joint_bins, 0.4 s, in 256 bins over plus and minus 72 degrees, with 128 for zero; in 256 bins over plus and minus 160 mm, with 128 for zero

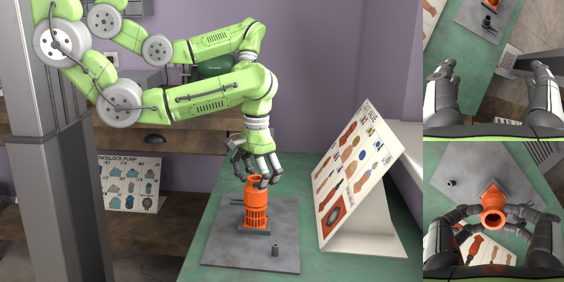R joints -15 -2 28 76 134 128 14, 472 -89 129, 0 0 -100, -72 70 0, 30, tips 19 -23 131, 18 23 131, -18 23 131, -18 -23 131. L joints 21 -30 76 58 138 158 126, 404 214 235, -8 -46 -88, -89 -37 27, 126, tips 18 74 147, 18 -74 147, -18 -74 147, -18 74 147. Torso joints 830. Base. Camera 536 -963 564, -18 92 -34, 98 18 -3

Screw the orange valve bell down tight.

128 124 137 121 131 124 39 62 128 128 128 128 128 128 128 128 128 128 128 128 128 128 128 128 128 128 128 255 128 128 128 128 128 128 128 128 128 128 128 128 128 128 128 128
